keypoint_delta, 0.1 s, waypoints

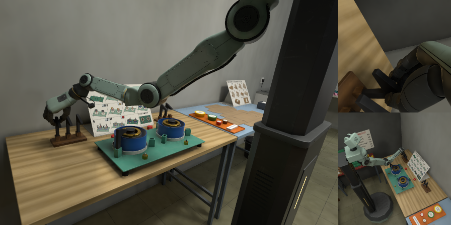R -518 381 891, -34 86 37, -75 -1 -67, 7, tips 19 43 148, 31 69 150, 8 69 150, -13 48 76. Base. Camera 503, 3 30 95, 99 -10 0

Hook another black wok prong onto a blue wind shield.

R499492500497500495507500505t502519493i498490496m500490496r500500497 B499500500
